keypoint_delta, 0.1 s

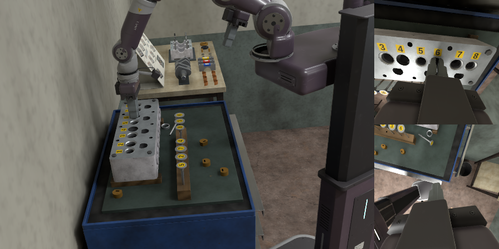R 111 463 1430, -36 92 -18, -45 0 89, 0. L -226 611 1208, 0 100 0, 5 0 100, 7. Base. Camera 736, -4 48 87, 100 8 0

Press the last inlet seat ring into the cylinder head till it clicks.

R501500500 L502510500500501504499501496
